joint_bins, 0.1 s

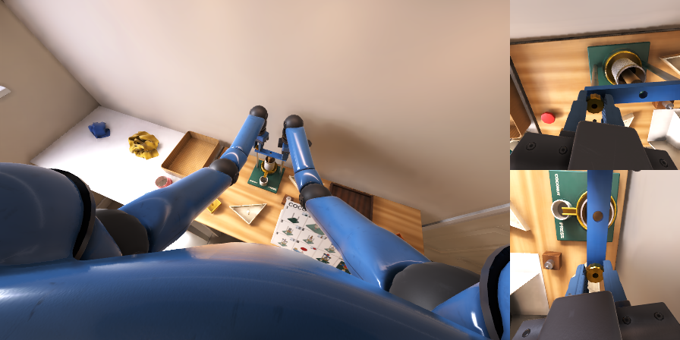R joints -15 36 62 0 -98 -75, 623 -65 230, 0 0 -100, 100 0 0, 26. L joints -13 43 50 0 -93 -15, 657 81 230, 0 0 -100, -46 -89 0, 26. Torso joints 833. Base. Camera 96 10 962, 49 8 -87, 15 -99 0

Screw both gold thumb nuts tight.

128 128 128 128 128 168 51 128 128 129 128 128 91 52 128 128 128 128
